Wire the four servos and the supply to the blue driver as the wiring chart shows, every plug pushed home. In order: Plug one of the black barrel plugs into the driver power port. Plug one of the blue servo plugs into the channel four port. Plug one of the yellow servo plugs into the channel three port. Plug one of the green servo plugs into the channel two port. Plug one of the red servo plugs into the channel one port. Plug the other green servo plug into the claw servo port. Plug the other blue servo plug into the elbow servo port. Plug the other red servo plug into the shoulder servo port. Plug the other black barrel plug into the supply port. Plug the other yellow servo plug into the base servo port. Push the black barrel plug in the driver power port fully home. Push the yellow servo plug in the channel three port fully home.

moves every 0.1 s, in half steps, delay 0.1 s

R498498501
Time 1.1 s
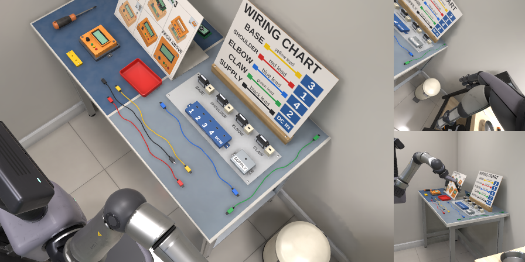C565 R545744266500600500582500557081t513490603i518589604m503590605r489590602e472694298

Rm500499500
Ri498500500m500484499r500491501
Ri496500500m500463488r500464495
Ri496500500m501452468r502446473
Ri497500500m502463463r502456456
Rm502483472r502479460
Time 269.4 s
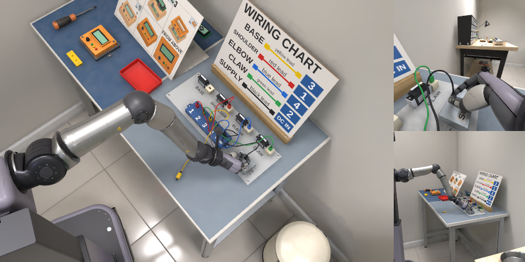C565 R554809370562563547564495423002t514529604i514548605m505538553r491536547e470724374

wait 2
R498502501i505474486
R498498501
R498502501
R498510501
R498512501
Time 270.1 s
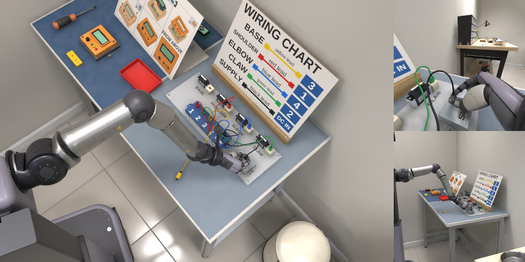C565 R554809370561564547564495423002t514529604i514548605m505538553r491536547e470723374

hold
R498506501
R496504501t500520492i504479491
R496502501t499507498i501493498
Rt500499500i500501500
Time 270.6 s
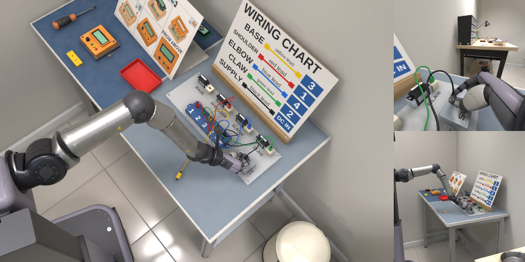C565 R554809370562564547564495423002t514529604i514548605m505538553r491536547e470723374

Rt500498500i500502500
Rt500497500i500503500
Rt500496500i500503500
Rt499495500i499505499m500498503r500499504
Ri499504500m500499503
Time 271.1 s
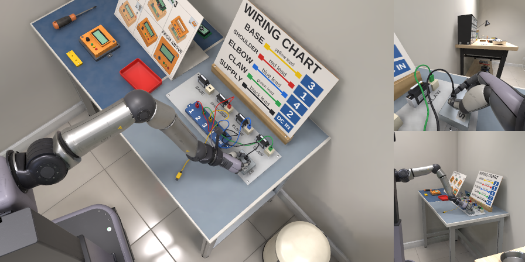C565 R554809370561564547564495423007t514526604i513552606m505538553r491536547e470723374

Rm500500505r500500505
Rt499499500m500500503r500499505
Rm500498504
Rm500498504r500499503
Rm500499503
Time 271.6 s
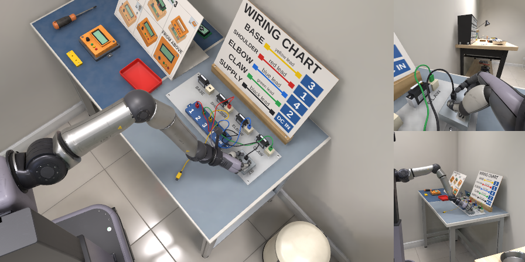C565 R554809370561564546564495423012t513522604i512557606m505536559r492534554e470723374

hold
Rm500501501
Rm500501501
Rm500501501
R493490496t500499500i500501500m500501501
R484474489
R476456482494498507500
R470444481484494520500
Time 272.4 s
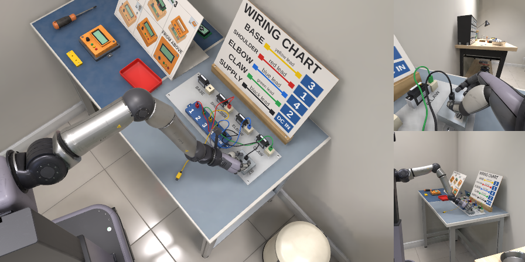C565 R552807369561564546564495423013t513521604i512558606m505536562r492534555e469721375

R464444481473492534500
R460450482465490542500
R451460483459490546500
R443472487457488548500
R435482493457488548500
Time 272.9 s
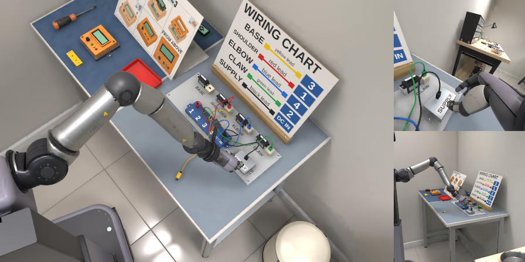C565 R543798365538587532570496429014t513521604i512558606m505537562r492534555e461708379

R428490495455488547500
R422494495453486544500
R416496496451486544500
R412498495451486544500
R411498496450488541500
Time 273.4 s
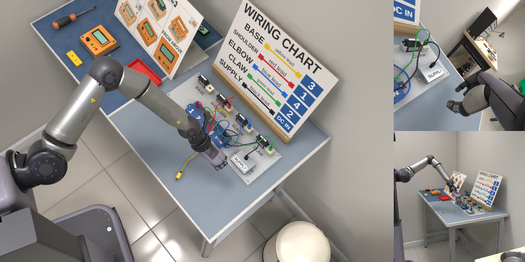C565 R528796362507600504577497436014t513521604i512558606m505537562r492534555e451704388

R411500496450488541500
R414500495449486539500
R418502496447486538500
R424504496447486536500
R434510499445486536500
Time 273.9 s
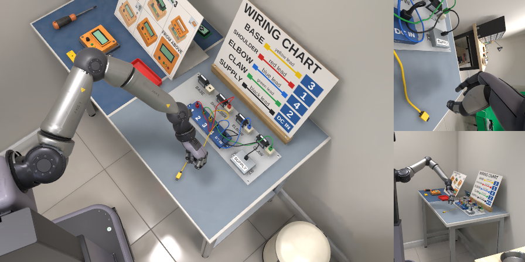C565 R507796360477590462585498447014t513521604i512558606m505537562r492534555e439709397

R444518498445486536500
R458534500454488528500
R473554500472494517500
R484562499
R492556498497500503500
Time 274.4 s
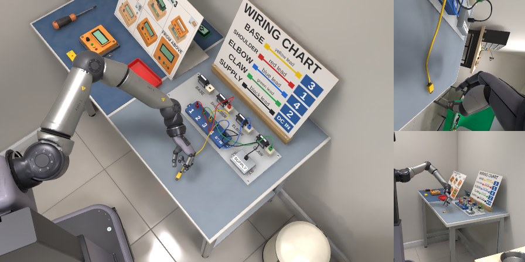C565 R497803359466566433589500454014t513521604i512558606m505537562r491534555e434721404

R497540497
hold
R498508499
hold
hold
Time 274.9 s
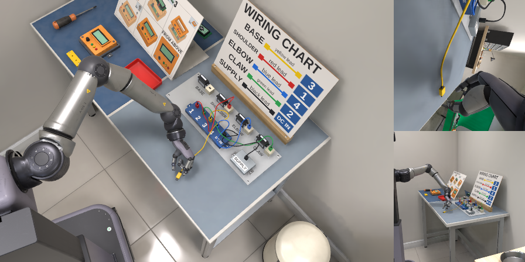C565 R496809359465565433589500454014t513521604i512558606m505537562r492534555e436727404

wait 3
R499498498
hold
hold
R499512498
R499524498
R501534498e516526496
R500536500e514524496
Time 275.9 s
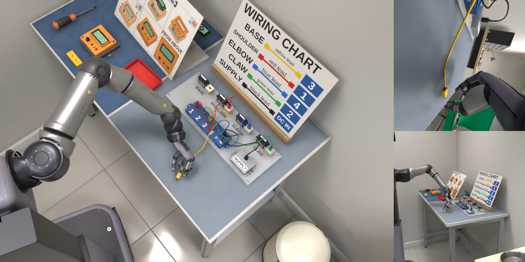C565 R496811358465565433589500454014t513521604i512558606m505537562r492534555e437729404

R498528499e514520496
R498518499
R498508499
hold
hold
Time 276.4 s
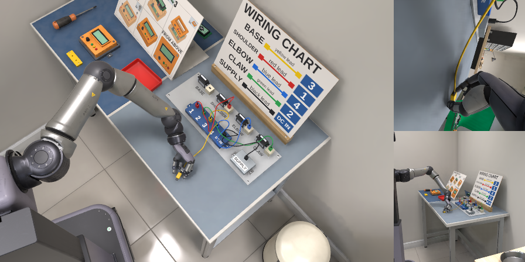C565 R496817358465565433589500454014t512521604i512558606m505537562r492534555e439732404

Rt500502501i500498500
R498498499t501506499i501492498
Rt501512497i502486496m500500498r500500498
Rt502518495i503481494m500500497
Rt502514496i502487496r500500498
Rt501507498i501494498m500500497r500500498
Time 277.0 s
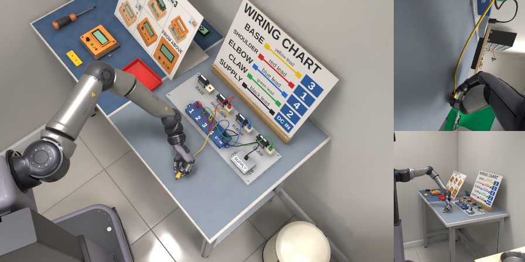C565 R496817358465565433589500454002t513528603i514549603m506537560r492534553e439732404

Rt500502500i500498500m500500497r500500498
Rr500500498
Rm500500497r500500498
Rt501505499i501495499r500500498
R498490499m500500498r500500498
R499472498i501496499m500501499r500501498
